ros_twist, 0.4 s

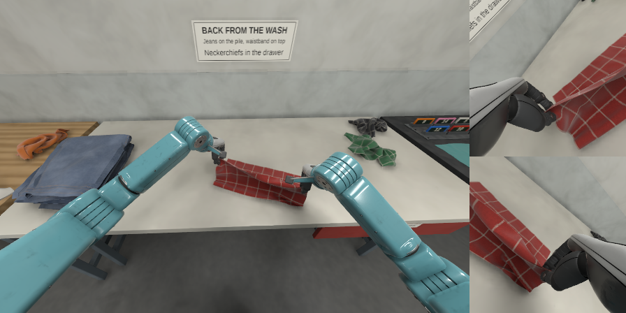R 487 -228 908, -2 1 -100, 95 -30 -2, 0, tips 12 44 122, 17 54 125, 4 53 124. L 605 64 925, 0 0 -100, -95 31 0, 0, tips 16 -47 122, 23 -53 126, 3 -45 123. Base. Head 0 42. Camera 156 0 1359, 74 0 -67, 0 -100 0

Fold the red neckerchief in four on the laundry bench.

right_twist: {linear: {x: -0.069, y: 0.023, z: 0.018}, angular: {x: 0.02, y: 0.06, z: 0.06}}
right_gripper: {position: 0.000}
right_thumb: {thumb_x: 0.000, thumb_y: 0.000, thumb_z: 0.000}
right_index: {index_x: 0.000, index_y: 0.000, index_z: 0.000}
right_middle: {middle_x: 0.000, middle_y: 0.000, middle_z: 0.000}
left_twist: {linear: {x: -0.081, y: 0.026, z: 0.027}, angular: {x: 0.00, y: 0.00, z: 0.00}}
left_gripper: {position: 0.000}
left_thumb: {thumb_x: 0.000, thumb_y: 0.000, thumb_z: 0.000}
left_index: {index_x: 0.000, index_y: 0.000, index_z: 0.000}
left_middle: {middle_x: 0.000, middle_y: 0.000, middle_z: 0.000}
cmd_vel: {linear: {x: 0.000, y: 0.000}, angular: {z: 0.000}}
head: {pan: 0.00, tilt: 0.00}
